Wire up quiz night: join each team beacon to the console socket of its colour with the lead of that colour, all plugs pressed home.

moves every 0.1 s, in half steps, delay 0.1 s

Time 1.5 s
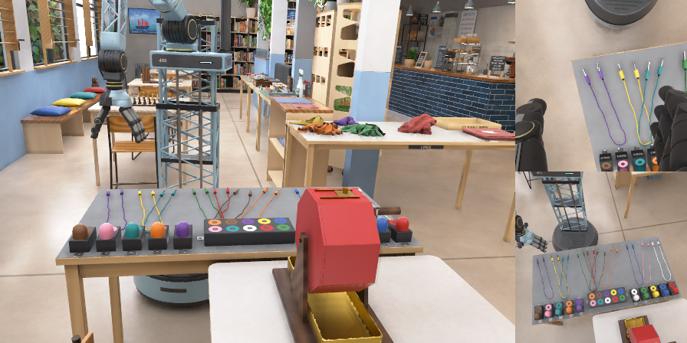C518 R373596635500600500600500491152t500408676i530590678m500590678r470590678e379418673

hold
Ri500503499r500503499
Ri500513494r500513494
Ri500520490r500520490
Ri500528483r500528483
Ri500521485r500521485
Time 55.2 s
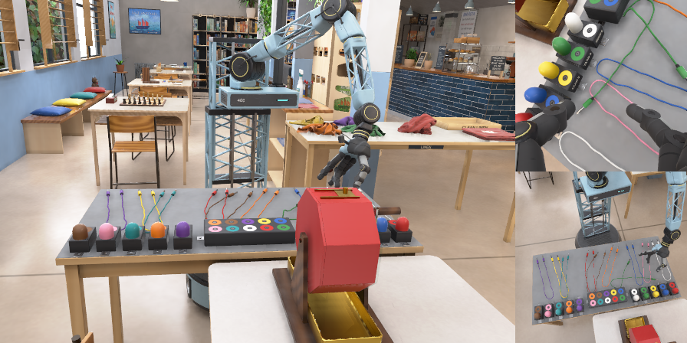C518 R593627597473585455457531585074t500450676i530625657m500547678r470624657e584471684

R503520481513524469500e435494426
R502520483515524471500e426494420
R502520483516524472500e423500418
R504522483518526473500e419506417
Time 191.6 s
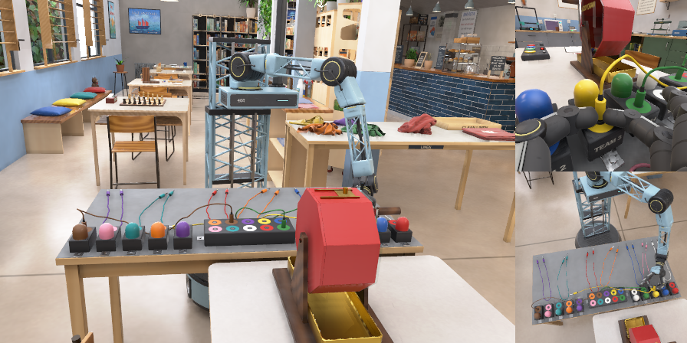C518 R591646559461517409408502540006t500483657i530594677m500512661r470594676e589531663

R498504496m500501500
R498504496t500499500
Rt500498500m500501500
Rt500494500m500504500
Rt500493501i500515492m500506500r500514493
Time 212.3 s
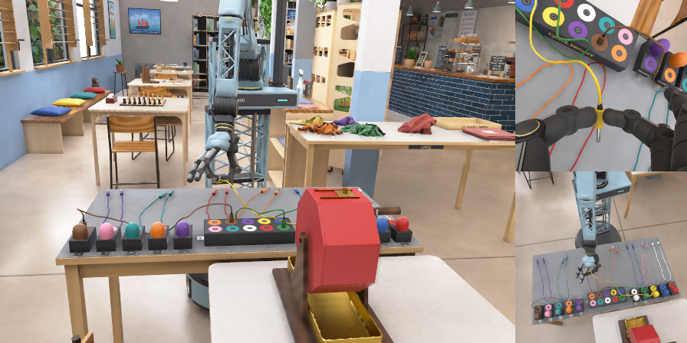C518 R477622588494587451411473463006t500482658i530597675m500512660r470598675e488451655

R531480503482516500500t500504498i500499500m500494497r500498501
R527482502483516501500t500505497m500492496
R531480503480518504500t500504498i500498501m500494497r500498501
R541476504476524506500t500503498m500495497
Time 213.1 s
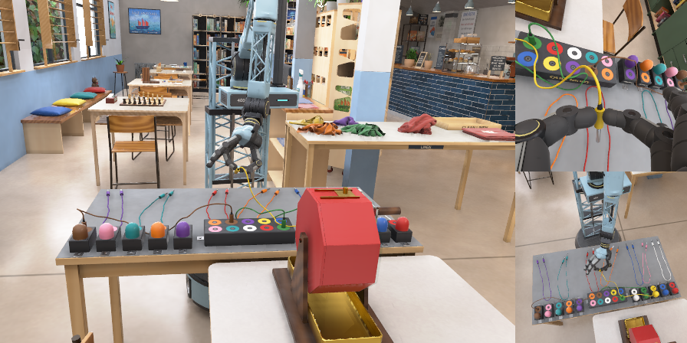C518 R492612589472568432407463501006t500483658i530595676m500512660r470595676e518452656

R523488498483516504500t500507496m500489494
R528488492480516504500
R535484480475520502500t500507497m500490495
R544484467469522500500t500506497m500491495
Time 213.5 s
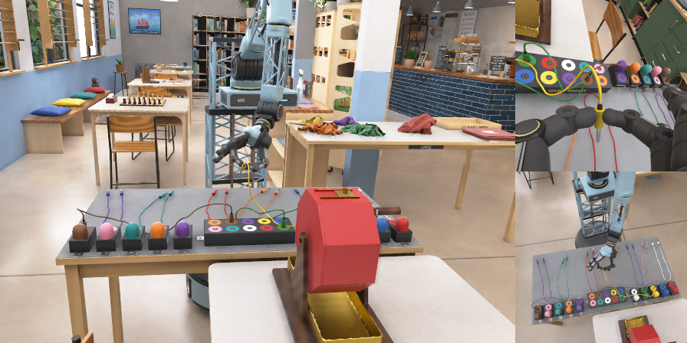C518 R496609588463560429409461514006t500483658i530595676m500512660r470595676e526454656

R546486450466520497500t500507497m500490495
R543490437464514493500t500507496m500488494
R544494424464510490500m500490494
R542506420464508487500m500488493e535568469
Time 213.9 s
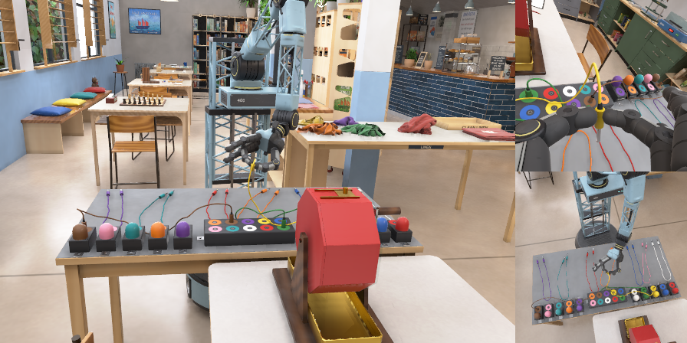C518 R505606578454544423412469535006t500483658i530595676m500512661r470595676e536462653

R539522420462508486500
R532544432465504488500
R522564447471502491500t500508496
R512578465478500492500
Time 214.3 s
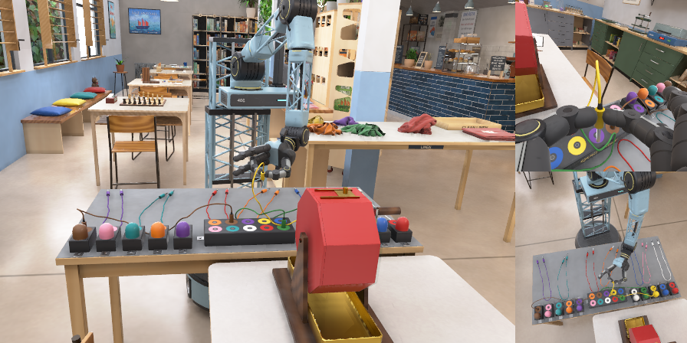C518 R513611561452526416412488546006t500483658i530595676m500512661r470595676e543483643

R507582477482500493500
R502576486487500494500
R499568489490500497500t500506496m500489494
R499546492494498498500t500506497m500490495
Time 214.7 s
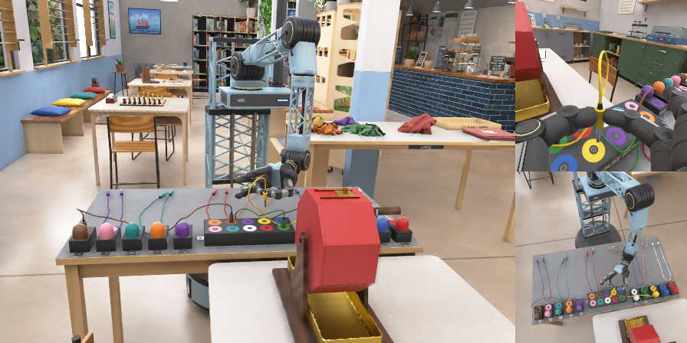C518 R514625557452519414412497548006t500483658i530595676m500512661r470595676e545499638

R500522497t500503498i500499500m500494497
R500504500i500501500r500501500
R500500500500500500500i500502499r500502499
R500500500
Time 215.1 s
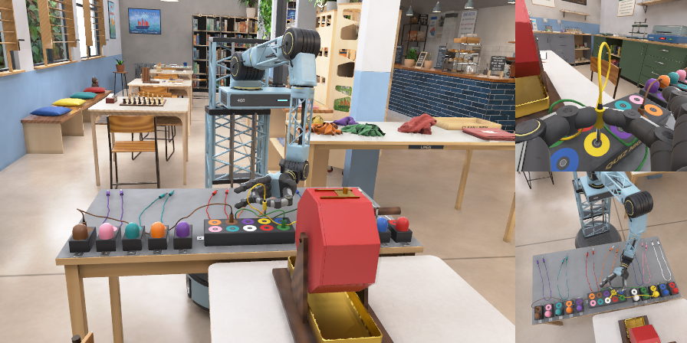C518 R514631556453517413412499547006t500483658i530594676m500512661r470595676e545506636

hold
R502500501494500500500
R502500501489500504500
R502504501485500508500t500504498i500501500
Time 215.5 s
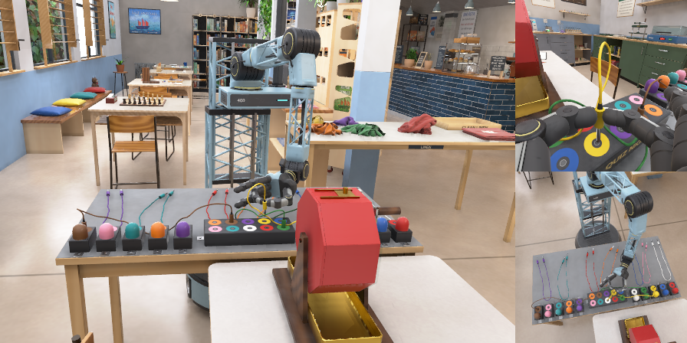C518 R514631556453515413412500548006t500483658i530596675m500512661r470597675e545507636

R500502503485500508500
R500502503486500507500r500501500
R502500501490500505500
hold
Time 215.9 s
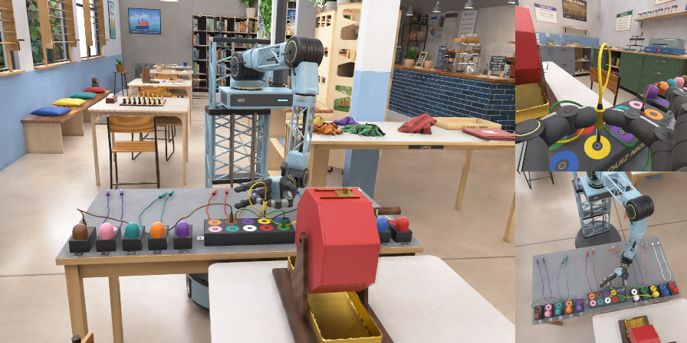C518 R514631556452504412412500548006t500483658i530597675m500512661r470598675e549515636

hold
hold
hold
R498510499497500500500i500502499m500492496r500502499
R498518499t500508495i500504498m500487492r500503498
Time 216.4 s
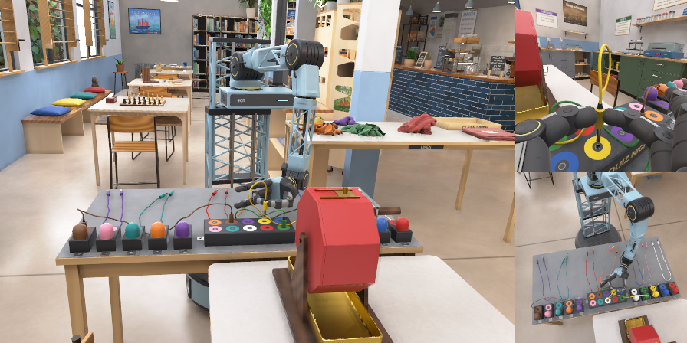C518 R514631556452502412412500548006t500483658i530597675m500512661r470598675e549516636

R498522499t500512493i500502499m500482488r500502499
R501520498i500499500m500481488r500498500
R500522500i500497501r500496502
R500522500i500496501
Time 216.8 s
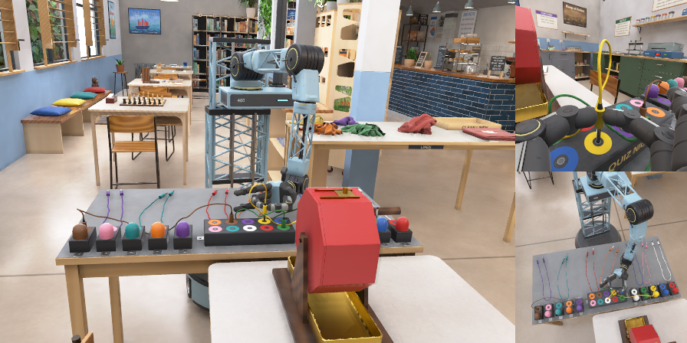C518 R514636556452501412412500548006t500483658i530598675m500512661r470598674e549521635

R500522500i500497501r500498501
R499522502t500513492m500479486r500498501
R500518500t500516490m500475483
Rt500518489m500472480
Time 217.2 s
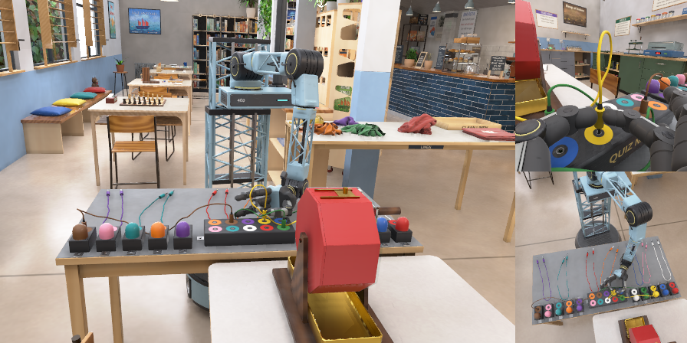C518 R514639556452501412412500548006t500483658i530595676m500512661r470596676e549524635

Rt500520487m500469477
Rt500522485m500466473
Rt500524483m500463469
Rt500522484i500502500m500465471r500502499
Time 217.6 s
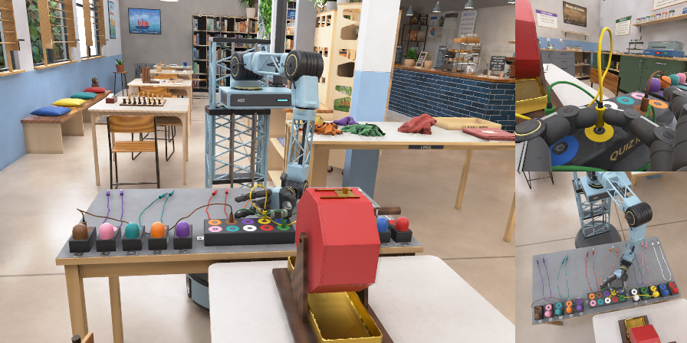C518 R514640556452501412412500548005t500484658i530595676m500512661r470595676e549525635

R499504502t500513491i500512494m500478484r500513493
Rt500501497i500518490m500497495r500524485
Rt500496500i500521487m500506499r500521486
Rt500495500i500518487m500507499r500515489
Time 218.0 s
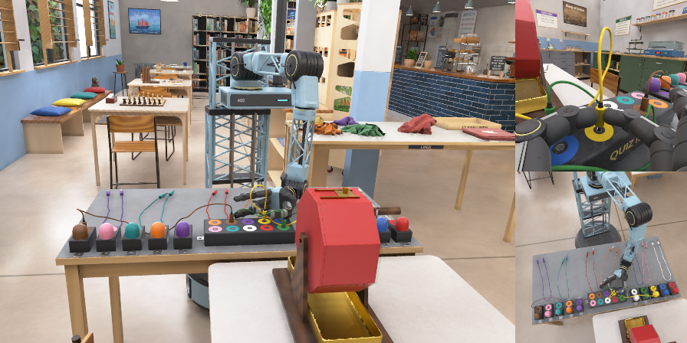C518 R514640556452501412412500548006t500483658i530609669m500512660r470611667e549525635

R500502500i500512490m500508500r500509494
Rm500503500
Rt500499500r500503497
hold
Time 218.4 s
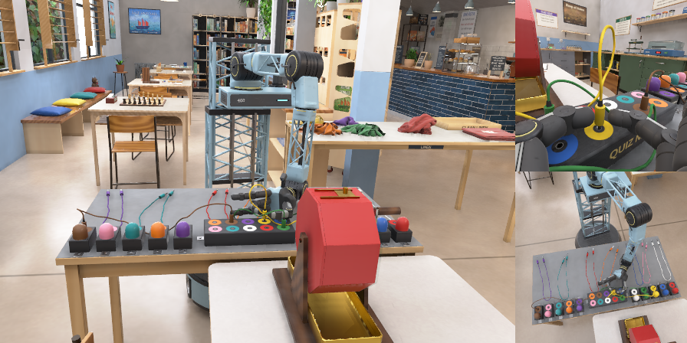C518 R514641556452501412412500548017t500479658i530620661m500519660r470623658e549526635

R500498500
R500492497505502497500
R500484494516506490500r500501500
R497474492526510485500
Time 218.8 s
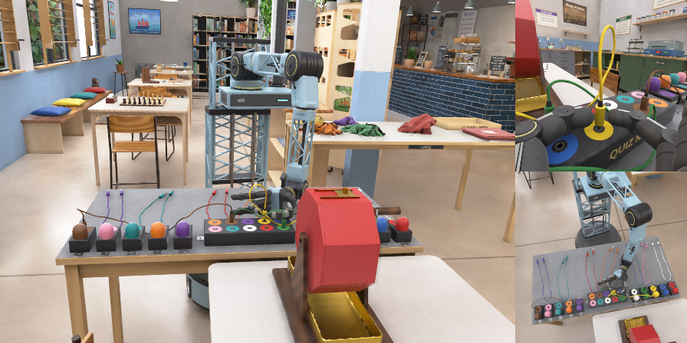C518 R514640556452504413413500548017t500479658i530620661m500519660r470624657e548521635

R497472492530512484500
R498478493526512485500
R501488496515506492500
hold
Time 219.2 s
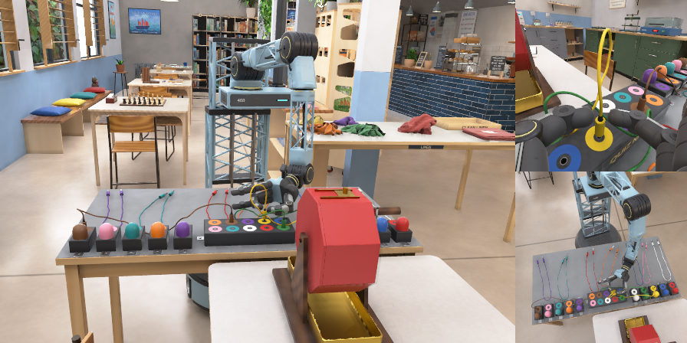C518 R514636554447524419417500555017t500479658i530620661m500519660r470625657e542506635

hold
hold
R497502500t500501500m500499500
Rt500505500m500496500
R500504500m500495500
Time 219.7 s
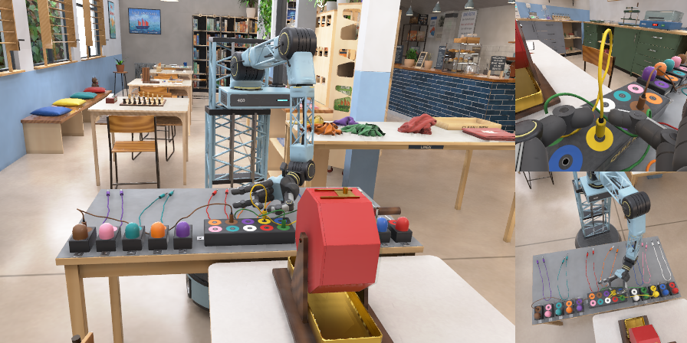C518 R514636554447525419416500555016t500479658i530620661m500518660r470625657e541506635

R500504500t500504500m500495500
R500504500t500504500m500495500
R500506500m500495500
R500510500t500504500m500500501
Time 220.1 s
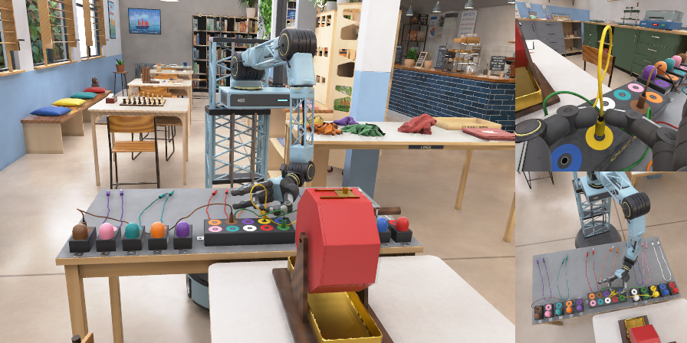C518 R514637554447525419416500555006t500484658i530620661m500513660r470625657e541506634

R502518501t500503498i500504496m500494497r500499501
R500526500t500511492i500501499m500480486r500496503
R499530502t500519486i500497502m500468475r500493506
R499522502t500522484i500494504m500465472r500493506
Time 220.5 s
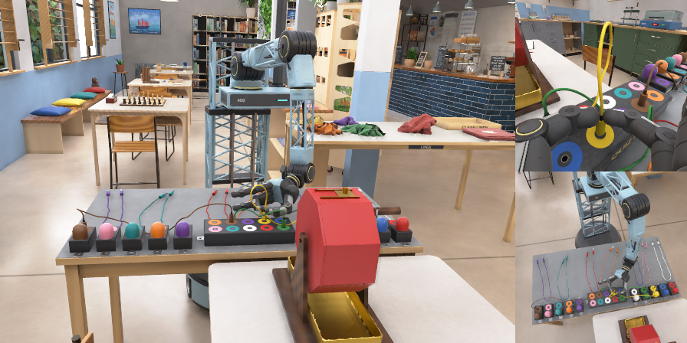C518 R514639554447525419417500555001t500486656i530618662m500511659r470622660e542510634

Rt500520486i500494504m500466474r500492506
Rt500521486i500497502r500492506
Rr500492506
Ri500502499r500492505
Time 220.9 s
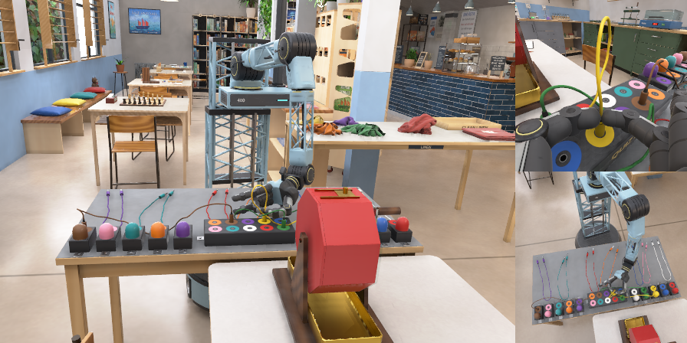C518 R514639554447525419417500555000t500487656i530606671m500510658r470613667e541510634

R502512501t500518491i500504498m500470480r500495503
R502502501t500500507i500510493m500491502r500505496
R500498503t500476517i500514489m500519514r500513491
R500496500500500500500t500465517i500511491m500532515r500514489
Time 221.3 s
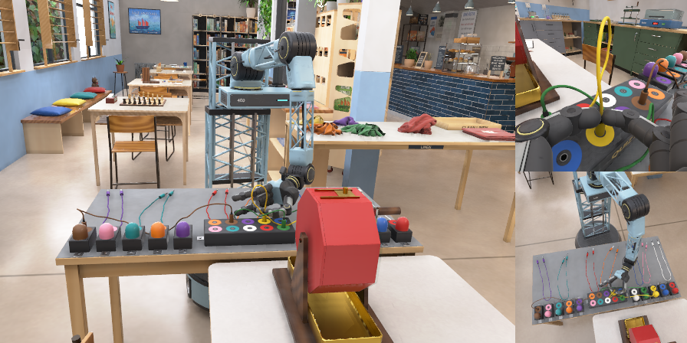C518 R514639555447526419416500555001t500486660i530612668m500511662r470610668e542508634

R503484503t500462512i500507494m500540513r500511491e508484507
R510462516t500479505m500525507e511460515
R521442537504500498500t500492501m500510502
R532430551511502494500t500500499r500505496
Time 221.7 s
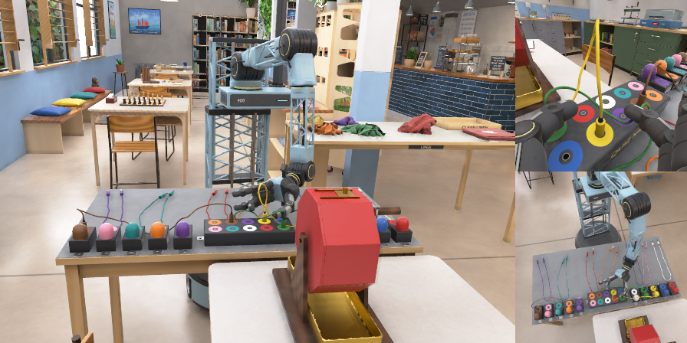C518 R515634556447526419416500555076t500449677i530616664m500548678r470621660e543501637

R539426565516502487500t500501499m500499500r500504496
R541428575521500484500r500502498
R530442576525498480500r500501499
R515462571528496477500
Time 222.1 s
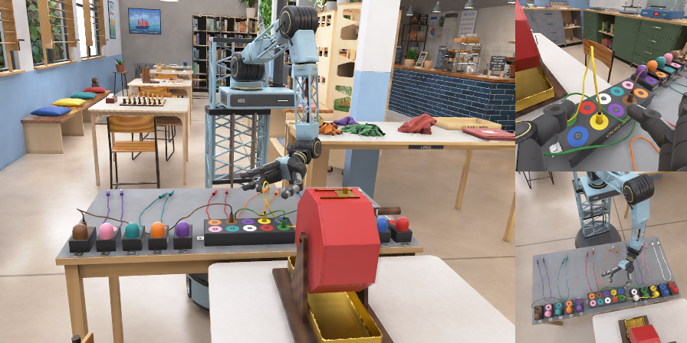C518 R522622568449537422416501555074t500450676i530616664m500548678r470624657e541483643

R503482561527494475500
R498496548524494478500
R493504539520494480500
R493506533517494483500
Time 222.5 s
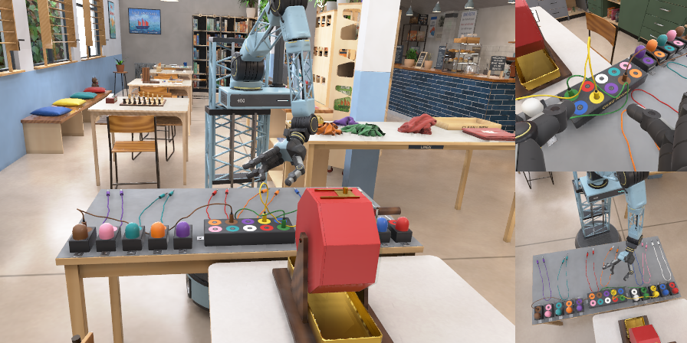C518 R525617580460557428415506552074t500450676i530616664m500548678r470625657e531466649

R490508536518494482500
R489510543522492477500
R487512552528492474500
R484512555529494472500
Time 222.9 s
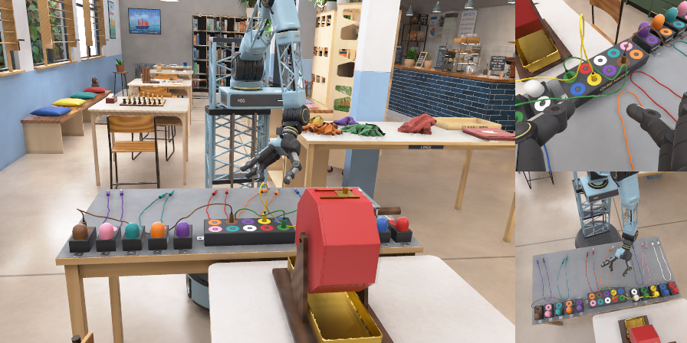C518 R523619590474572436413512549074t500450676i530616664m500548678r470625657e517456652

R486512556529496472500
R487512552528496477500
R489510543524498481500
R491510535519498484500
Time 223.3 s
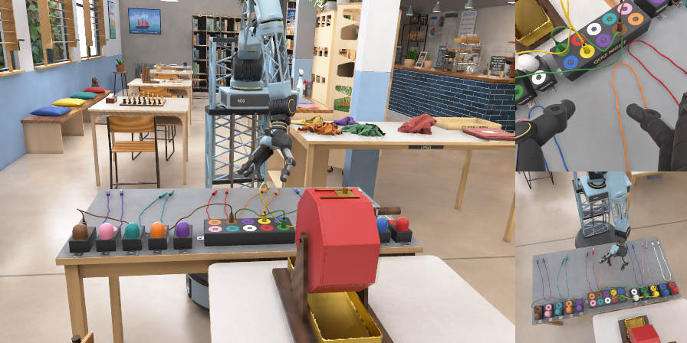C518 R521622601489586450415518549074t500450676i530616664m500548678r470625657e503451655

R491510538521500484500
R488512551527500481500
R485514564530502481500
R484518571533504483500
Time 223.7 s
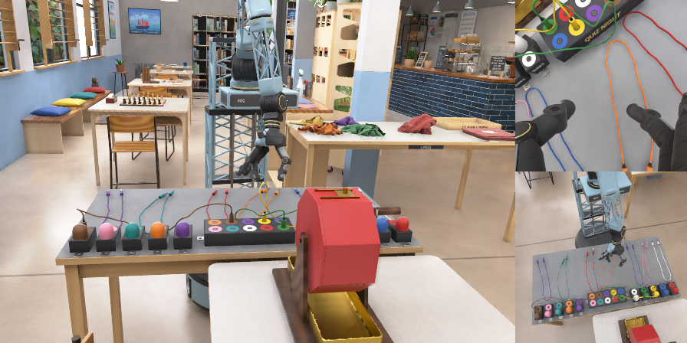C518 R520624610500593464417520552074t500450676i530616664m500548678r470625657e494449657

R485518564530504486500
R491514550525502490500
R489514546522504493500
R489516556525504495500
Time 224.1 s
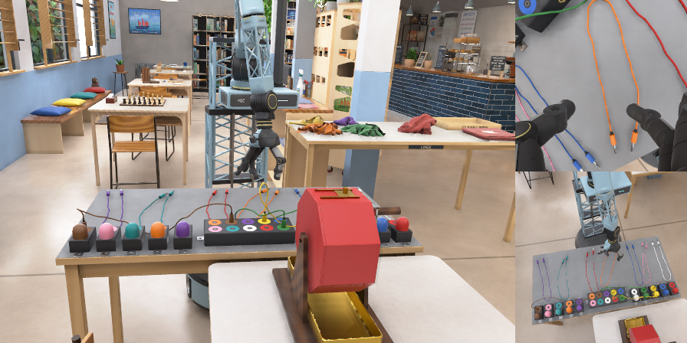C518 R517627623508598482420517558074t500450676i530616664m500548678r470625657e494448657

R487520573530504499500
R484522583533504502500e599508498
R484526589534504506500e600518494
R481532592533504510500
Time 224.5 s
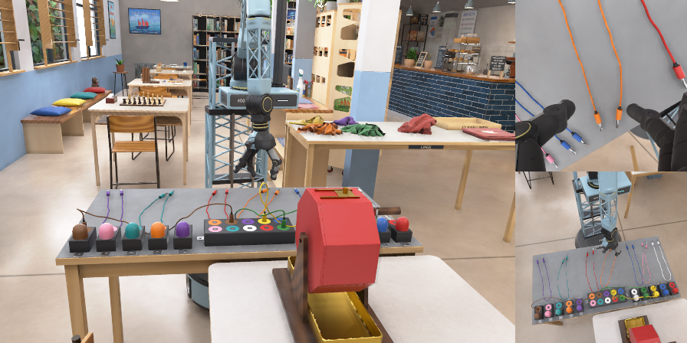C518 R515631638509600501422506563074t500450676i530616664m500548678r470625657e509449657

R483540588529502509500
R489544567519502506500
R492544543510500503500
R496526520
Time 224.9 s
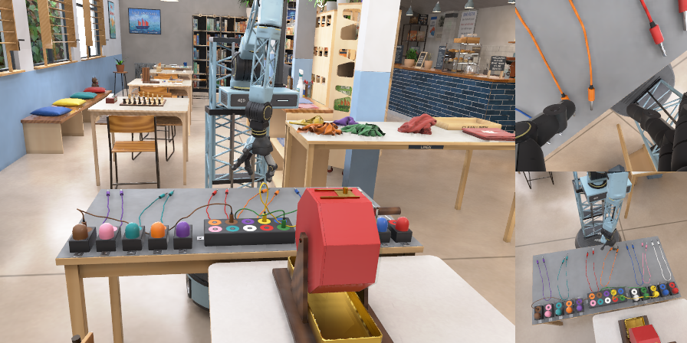C518 R513639654505598518424493564074t500450676i530616664m500548678r470625657e516458651

hold
hold
hold
hold
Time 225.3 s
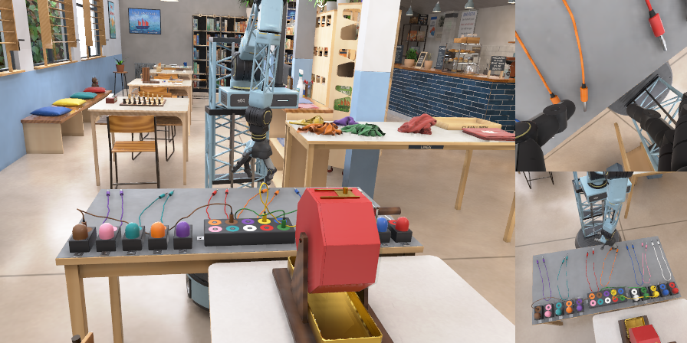C518 R512641656505598519423492564074t500450676i530616664m500548678r470625657e517458650

hold
R500520497
R498540496
R500548497
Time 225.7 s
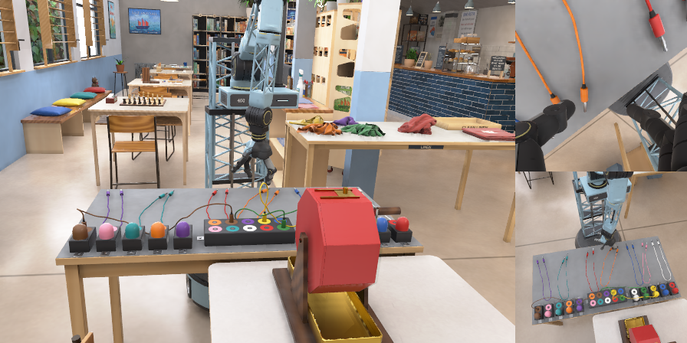C518 R512644655504598519423491564074t500450676i530616664m500548678r470625657e516462647

R500540500
R496526505
R491514508
R485506511
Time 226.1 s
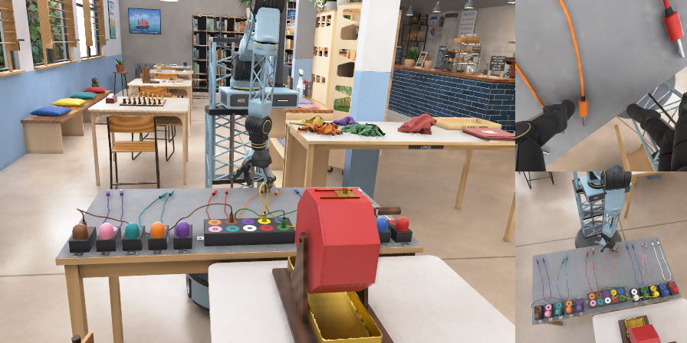C518 R512651655504598519423491563074t500450676i530616664m500548678r470625657e512468643

R485502514
hold
R495500503t500501500
hold
